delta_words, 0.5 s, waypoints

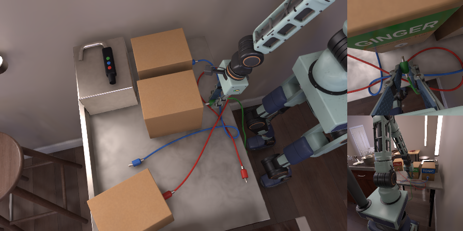R 108 930 495, -26 96 -2, -21 -4 98, 19. Base. Camera 1853, -4 90 43, 100 4 0

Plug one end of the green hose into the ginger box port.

R right 0 close 19 B500500500
